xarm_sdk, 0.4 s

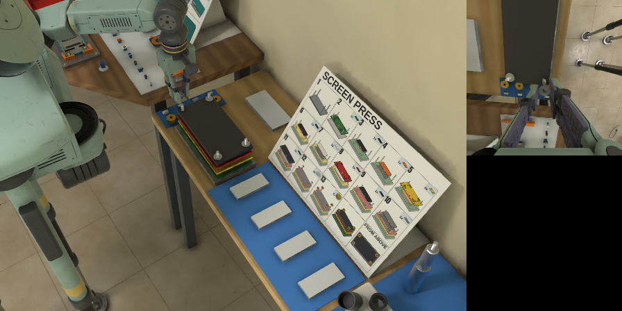R 544 145 149, 0 0 -100, -100 -9 0, 20. Camera 154 -799 1099, 32 55 -77, 86 -51 -1
arm.set_servo_cartesian([544.4, 144.6, 148.9, -179.8, -0.1, -85.0])
arm.set_gripper_position(138)

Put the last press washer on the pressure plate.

arm.set_servo_cartesian([545.8, 144.2, 117.3, -179.8, -0.1, -85.0])
arm.set_gripper_position(106)
